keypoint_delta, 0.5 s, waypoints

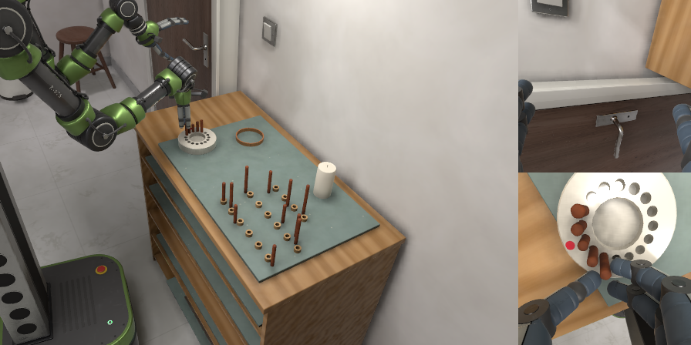R -208 873 1334, 2 100 -4, 19 -4 -98, 6, tips 0 -12 146, 12 14 147, -12 9 146. L -255 664 1554, 77 38 52, -31 93 -22, 126, tips 0 75 145, 12 -74 147, -12 -74 147. Base. Camera 1825, 4 63 78, 100 -6 0

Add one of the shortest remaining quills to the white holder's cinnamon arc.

R501494499498501508501501492t500495500i500501500m500505501 L500500500
